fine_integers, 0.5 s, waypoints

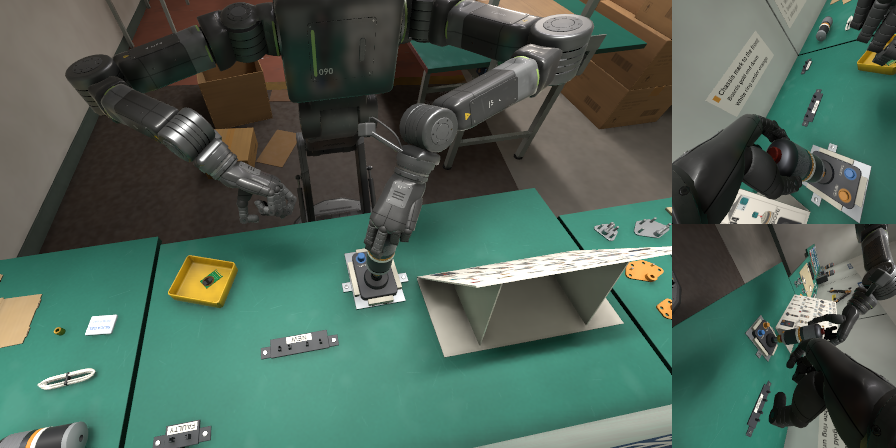R 436 -216 201, 47 2 -88, -1 100 1, 25, tips 16 20 106, 16 75 107, 7 44 74, -10 40 66, -21 39 59. L 516 4 205, 0 0 -100, -79 62 0, 50, tips 16 -12 125, 24 -76 126, 6 -77 125, -10 -40 59, -21 -39 54. Base. Camera 854 -130 734, -59 7 -81, 16 99 -2
43619,-21563,20088,-149,26539,178,2473,1615,1957,10605,1645,7465,10732,655,4395,7437,-962,4029,6609,-2137,3936,5933,51586,358,20493,-13739,28212,58,4972,1628,-1188,12453,2366,-7612,12552,608,-7708,12532,-957,-3996,5921,-2115,-3947,5386,0,0,0

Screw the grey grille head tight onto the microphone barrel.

43625,-21546,20103,-147,26541,181,2470,1606,1939,10603,1679,7482,10725,652,4401,7441,-964,4038,6619,-2085,3965,5849,51619,437,20485,-1438,31384,53,3524,1577,-4440,11747,2190,-5842,12203,581,-6034,12008,-1006,-4126,5696,-2121,-4086,5160,-8,12,1
